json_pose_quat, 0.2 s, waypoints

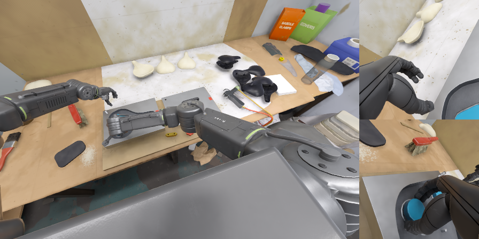R 495 208 51, 5 1 -100, 83 55 5, 44, tips 13 10 104, 20 66 105, 5 68 106, -9 36 48, -19 35 44. L 664 201 116, 1 0 -100, -92 39 -1, 44, tips 13 -11 105, 20 -68 106, 5 -68 106, -8 -34 55, -18 -33 50. Camera 120 -19 635, 50 -16 -85, -31 -95 0
{"right": {"position": [0.495, 0.208, 0.051], "rotation": [0.021, 0.473, 0.881, 0.016], "gripper": 0.044, "thumb": [0.013, 0.010, 0.104], "index": [0.020, 0.066, 0.105], "middle": [0.005, 0.068, 0.106], "ring": [-0.009, 0.036, 0.048], "little": [-0.019, 0.035, 0.044]}, "left": {"position": [0.664, 0.201, 0.116], "rotation": [0.002, -0.550, 0.835, -0.003], "gripper": 0.044, "thumb": [0.013, -0.011, 0.105], "index": [0.020, -0.068, 0.106], "middle": [0.005, -0.068, 0.106], "ring": [-0.008, -0.034, 0.055], "little": [-0.018, -0.033, 0.050]}}

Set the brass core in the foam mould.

{"right": {"position": [0.496, 0.196, 0.073], "rotation": [0.020, 0.473, 0.881, 0.013], "gripper": 0.045, "thumb": [0.013, 0.012, 0.104], "index": [0.020, 0.067, 0.105], "middle": [0.005, 0.067, 0.106], "ring": [-0.009, 0.035, 0.053], "little": [-0.018, 0.033, 0.048]}, "left": {"position": [0.663, 0.201, 0.116], "rotation": [0.001, -0.546, 0.838, -0.002], "gripper": 0.046, "thumb": [0.012, -0.011, 0.105], "ring": [-0.009, -0.034, 0.055], "little": [-0.017, -0.033, 0.049]}}
